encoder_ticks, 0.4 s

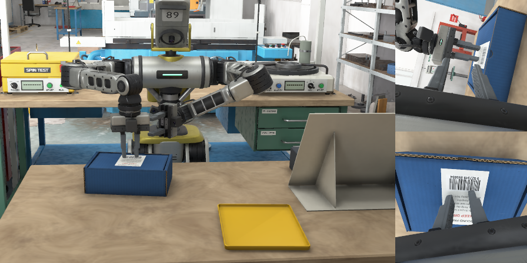R joints 96 27 -93 69 -85 92 -145, 550 -164 947, 0 0 -100, -11 99 0, 26. L joints 96 13 -121 125 -19 -79 -152, 426 -92 997, 80 -59 0, 0 0 -100, 40. Torso joints 363. Base. Camera 2107 -176 1433, -96 13 -26, 13 99 2
3145,2357,985,2833,1086,3093,403,26,3140,2192,669,3471,1834,1150,321,40,363,0,0,2048

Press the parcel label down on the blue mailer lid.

3141,2391,987,2923,1084,3086,458,26,3145,2191,668,3472,1838,1151,324,40,362,0,0,2048
